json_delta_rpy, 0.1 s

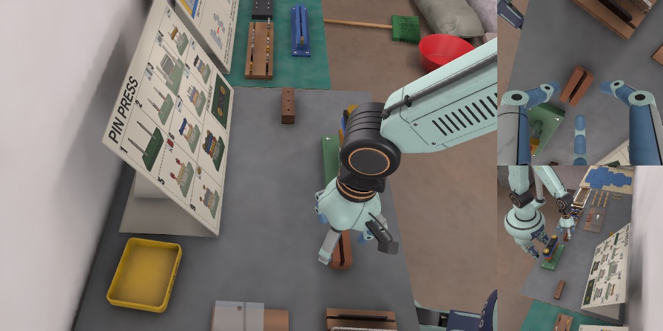R 349 24 57, 1 0 -100, 94 35 0, 69, tips 0 -43 146, 37 21 147, -37 21 146. Base. Camera 356 408 689, 25 -58 -78, -92 -39 0

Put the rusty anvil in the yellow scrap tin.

{"arm": {"position": {"x": -0.4, "y": 0.4, "z": -3.6}, "rotation": {"roll": 0.2, "pitch": -0.2, "yaw": 0.1}, "grip": 0.49}}
